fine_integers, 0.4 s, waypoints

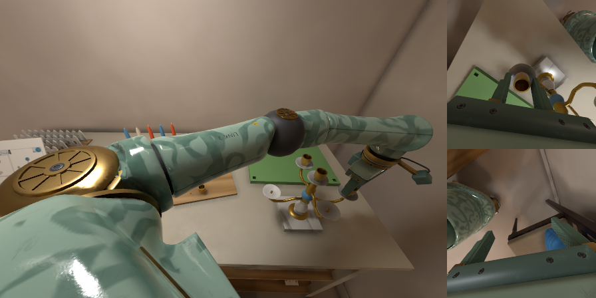R 304 -399 771, 0 0 -100, 58 -82 0, 110. L 611 40 969, -1 0 -100, -97 22 1, 38. Base. Head 50 41. Camera 117 64 1390, 48 58 -66, 77 -64 0
30398,-39926,77145,29930,9548,26,11000,61107,4003,96886,19542,-24550,-129,3831,0,0,0,8742,7168

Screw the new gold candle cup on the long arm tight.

30387,-39911,77156,29928,9548,28,11000,61076,4055,96833,19540,-24547,-135,1731,7,-3,-3,8740,7168
